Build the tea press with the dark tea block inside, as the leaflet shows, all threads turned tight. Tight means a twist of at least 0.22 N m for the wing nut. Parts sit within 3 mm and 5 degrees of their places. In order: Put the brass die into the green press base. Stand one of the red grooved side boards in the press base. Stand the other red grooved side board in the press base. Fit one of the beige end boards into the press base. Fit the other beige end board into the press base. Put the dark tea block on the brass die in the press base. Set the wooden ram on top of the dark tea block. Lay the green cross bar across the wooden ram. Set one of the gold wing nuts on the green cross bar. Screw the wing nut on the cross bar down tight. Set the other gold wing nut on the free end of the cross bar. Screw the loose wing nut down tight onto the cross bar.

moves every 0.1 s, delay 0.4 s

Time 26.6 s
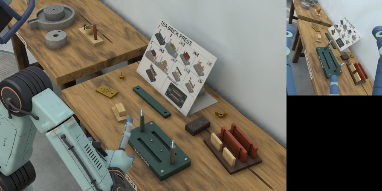C539 R479723471501514599600499499142t500418647i571541647m429541647e427659451

hold
B502501504
B508503513
B516507525
B524511537
B531514549
B537517558
B541520565
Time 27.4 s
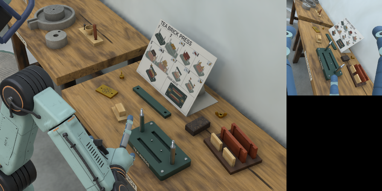C539 R481723476497514599600499503142t500418647i571541647m429541647e430659454

B544522570
B546523573
B548523576
B546523575
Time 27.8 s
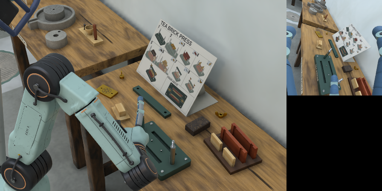C539 R490723501480514597598499520142t500418647i571541647m429541647e442659471

B544522572
B541520565
B536517557
B531514549
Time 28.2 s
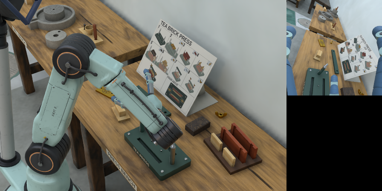C539 R494723537459514590591499542142t500418647i571541647m429541647e455659496

B524511538
B516507526
B508504514
hold
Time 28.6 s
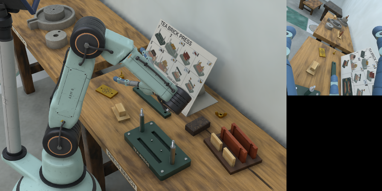C539 R491723565443514581582499558142t500418647i571541647m429541647e460659518

hold
hold
hold
hold
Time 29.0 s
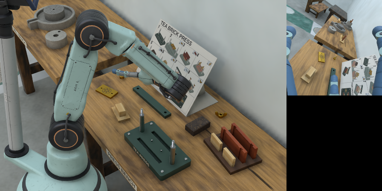C539 R489723573439514578579499562142t500418647i571541647m429541647e460659524

hold
hold
R498504505t500512500i490494500m510494500
R495508512499500498500
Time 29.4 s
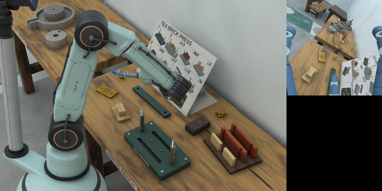C539 R489723572439514578579499562142t500418647i571541647m429541647e460659524

R491513520497501494500t500510499i491495499m509495499
R487518527494503489500t500507499i491495499m509495499
R482524536488505480500t500506500i490495500m510495500
R479528543483507472500t500505500i490494500m510494500
R477530544480509466500t500506500i489494500m511494500
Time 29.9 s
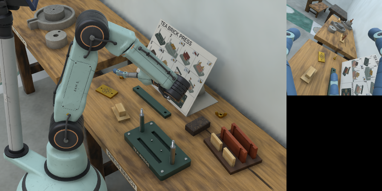C539 R488726576440517578579498561125t500429647i561535647m439535647e459659525

R479530541480510464500t500507500i490494500m510494500
R482527537482508466500t500508500i496497500m504497500
R484525533485507471500t500509500i496497500m504497500
R487523531488506474500t500509500
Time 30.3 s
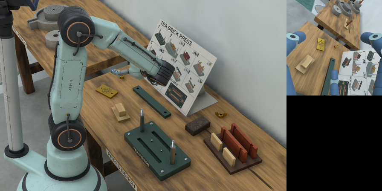C539 R481738593457549575580484557103t500437647i550529647m450529647e439654521

R489518525493503482500t500498500
R491513520497501489500t500507500i486492498m514492498
R493513516497501491500t500501500i499500500m501500500
R493514516497501492500t500514499i488493498m512493498
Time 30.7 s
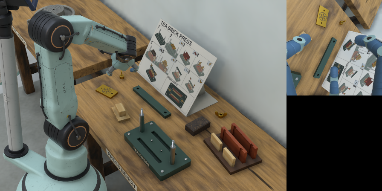C539 R474751609495580560574462555085t500447647i543524647m457524647e435654513

R493515518497501493500t500501500i506504501m494504501
R489524526496499495500
R485534536494497499500t500496500
R485541540487497503500i503502500m497502500
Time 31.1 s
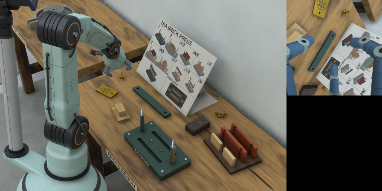C539 R471758617511583555568453557071t500452647i536521646m464521646e440654519

R486544538478497506500
R486546535473497507500
R487548532472497507500
R491543523478498505500
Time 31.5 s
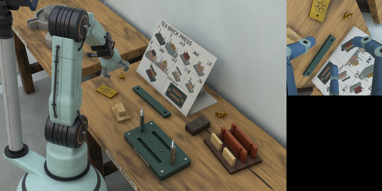C539 R465770630513587547564456563077t500453646i540523647m460523647e445660540

R495537514485499503500
R498526506493499501500
R499518502498500500500
R500509501500500500500
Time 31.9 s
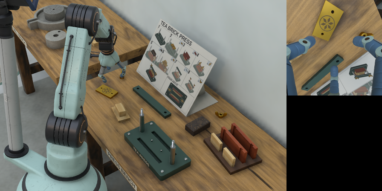C539 R459791644502599510564491576078t500453646i540524647m459524647e449679571

hold
hold
hold
hold
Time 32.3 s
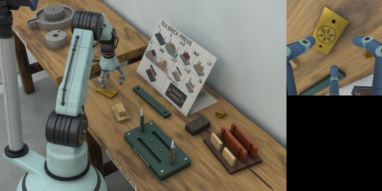C539 R458801646500600500564500577078t500453646i541524647m459524647e450686578

Rt500491500i494496500m506496500
Rt500484500i489493500m511493500
Ri490494500m510494500
Rt500492500
hold
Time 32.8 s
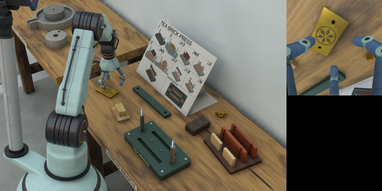C539 R458802647500600500563500577078t500453646i540523647m460523647e450686578

hold
hold
hold
hold
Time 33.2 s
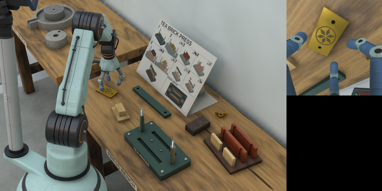C539 R458802647500600500563500577072t500437647i530517647m470517647e450686578

R497504500
R495508501
R495512501
R496515501
R498515500
R499513500
R500510500
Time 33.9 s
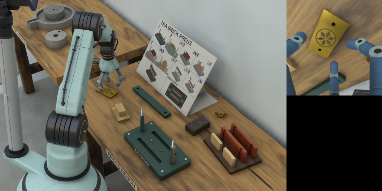C539 R457804647500600500563500577072t500437647i530517647m470517647e449688580

R500506500
R500504500
Ri500501501m501500500
Ri500502501
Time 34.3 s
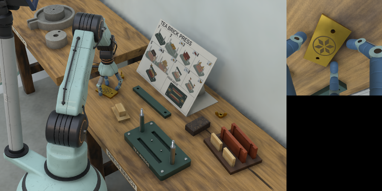C539 R456810647500600500563500577072t500437647i530517647m470517647e449691582

Rm502500500
Rt500515500i500503502
Rt500526500i500504502m503500500
hold
Rt500524497i501504502m501500500
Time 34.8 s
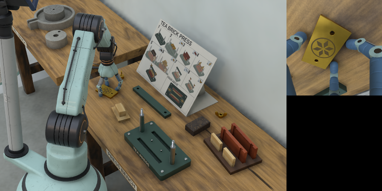C539 R456811647500600501563499577071t500437647i529516646m470517647e449691582

R502503500499500500500t500526495i502503502m499497500
Rt500527494i503501502m498494500
R501504501t500527492i503496501m496489499
hold
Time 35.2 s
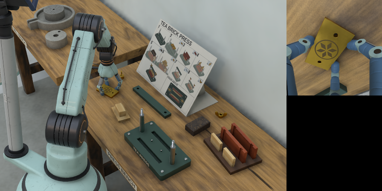C539 R456811647500600501563499577061t500453648i529519647m472520647e449690582

hold
hold
R502498500
R504492498499502500500
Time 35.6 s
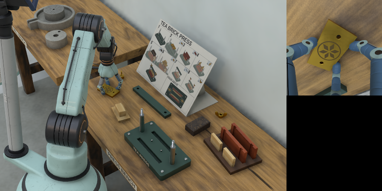C539 R456811647500600501563499578061t500458647i529523647m471523647e449690582

R510483493500505500500t500505500i501489499m501490500
R517474486502508499500t500507500i500485497m502484498
R527467478505513499500t500511500i500485497m505482497
R534465472508517499500t500519497i499485496m506482496
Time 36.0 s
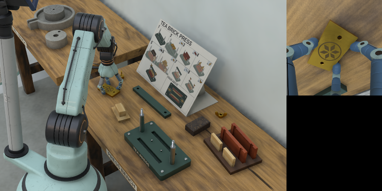C539 R457810647500600501564499577062t500460646i528526648m470524647e450690581

R537466467511521498500t500527493i499485496m505482495
R538467465513526497500t500528493i499485497
R536468464513531499500
R534468463513535501500
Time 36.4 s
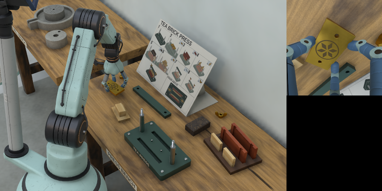C539 R468797638502600509577493563061t500453649i528519646m471518647e453677568

R532470463512538502500
R528472463510540504500
R524473465508541507500
R521475467506540509500
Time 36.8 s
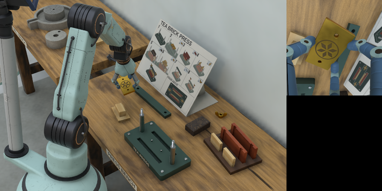C539 R484783622512596526597483519060t500453648i529518646m472518647e452664547

R519476466506540510500
R516477466506540509500
R514478465505541509500
R513480464506540509500
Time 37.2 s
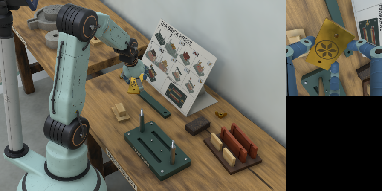C539 R496772606520593530590494457060t500453648i529518646m471518647e447657531

R512482462506540509500
R510484458506541509500
R508488455504541508500
R506493452502540509500
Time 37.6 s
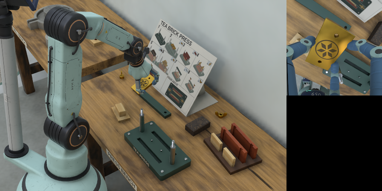C539 R502762590523594526548512413060t500453648i529518646m471518647e440654521

R506502450500540511500
R505513447498539512500
R504527454496535512500
R503540461495531513500
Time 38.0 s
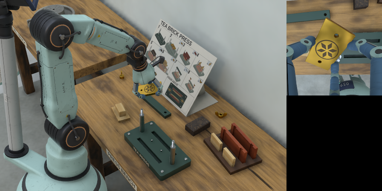C539 R506758570524595519487522403060t500453648i529519646m471518647e431654514

R502550473495525512500
R501554482495521510500
R501548490497516506500
R500539495498511503500
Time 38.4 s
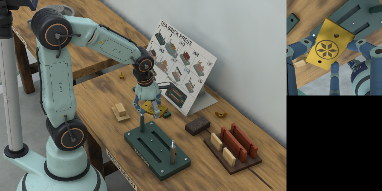C539 R507769549511599505435511425060t500453648i529518646m472518646e436654520

R499526498499507501500
R499516499500504500500
R500507499500502500500
R500501500
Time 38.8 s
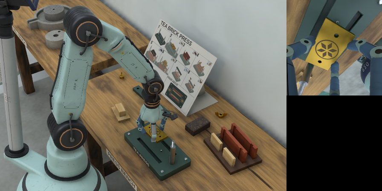C539 R507791544501600499417500444060t500453648i529518646m472518646e457659529

hold
hold
hold
R501499499503499499500
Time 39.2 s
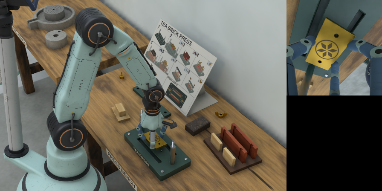C539 R507796543500600498415499448060t500453648i529518646m472518646e461661531

R504499498505498498500
R505499497504498497500
R504501498503499498500
R502502500
R500503500
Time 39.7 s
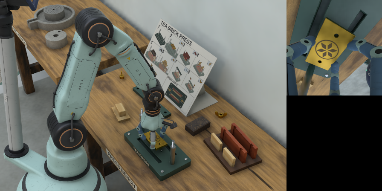C539 R508796543501600502416502446060t500453648i529518646m472518646e461661530

R499503500
R500503500
R500503500
R500504500
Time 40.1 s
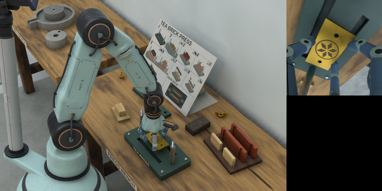C539 R509798543503600504416505446060t500453648i529518646m472518646e463661530

R500504500
R500503500
R500503500
R499503500
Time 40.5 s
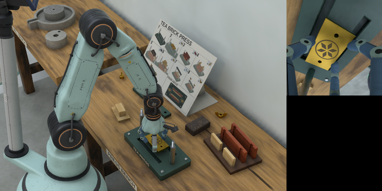C539 R509800543503600504416505446060t500453648i529518646m472518646e465662531

R499503500
R500503500
R500504500
hold
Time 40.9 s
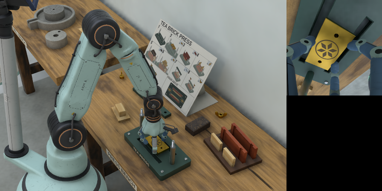C539 R509802543503600504416505446060t500453648i529518646m472518646e467663532

hold
Rt500483499i512507500m488507500
Rt500476497
R500500501t500476497i513508501m487508501
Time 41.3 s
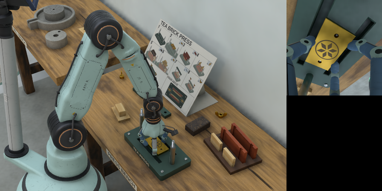C539 R509804543503600504416505446060t500453648i529518646m472518646e468664532

R500502501t500483497i510506500m489506500
Rt500501500i503501500m497501500
R500499499t500507501i500498500m500499499
Rt500508501i497497500m504498499
R499501500t500505501m503498500
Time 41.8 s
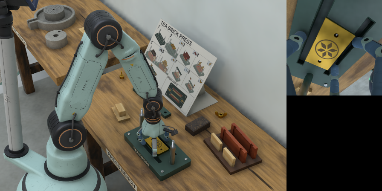C539 R509803543503600504416505446090t500432646i539524646m461524647e468664532

Rt500503500i498499500m501499500
Rt500503500
Ri500500501
hold
